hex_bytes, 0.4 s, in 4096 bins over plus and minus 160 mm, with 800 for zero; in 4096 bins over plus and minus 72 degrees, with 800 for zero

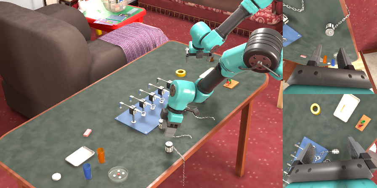R 239 941 1779, 0 90 43, 100 1 -2, 94. L 63 1016 1305, -30 95 -4, 13 0 -99, 46. Camera 1140, -2 54 84, 100 4 0

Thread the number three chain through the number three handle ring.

80280280380080080000A86A7B89258A57C49F9820
